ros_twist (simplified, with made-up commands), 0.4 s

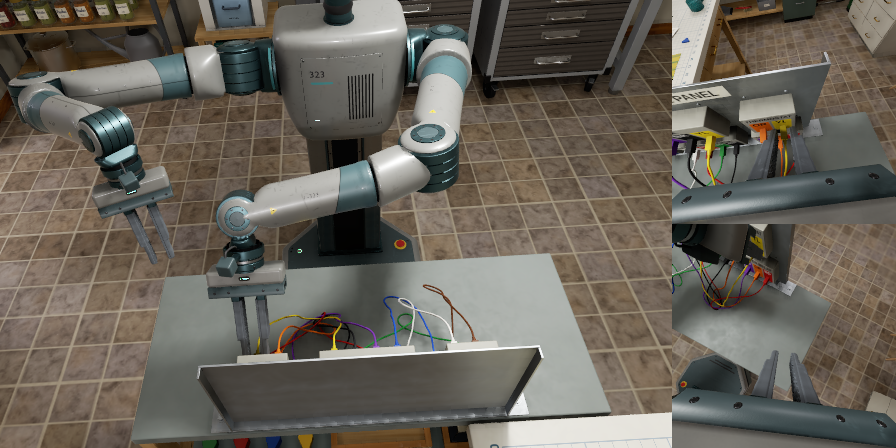R 527 -384 227, 29 11 -95, 34 -94 0, 22. L 723 -194 171, 58 0 -82, 0 -100 0, 22. Base. Camera 1129 -25 1002, -64 -1 -77, 4 100 -5

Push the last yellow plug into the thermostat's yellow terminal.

right_twist: {linear: {x: -0.001, y: 0.000, z: 0.001}, angular: {x: 0.00, y: 0.00, z: 0.00}}
right_gripper: {position: 0.022}
left_twist: {linear: {x: -0.010, y: 0.000, z: 0.013}, angular: {x: 0.00, y: 0.00, z: 0.00}}
left_gripper: {position: 0.022}
cmd_vel: {linear: {x: -0.001, y: 0.000}, angular: {z: 0.000}}
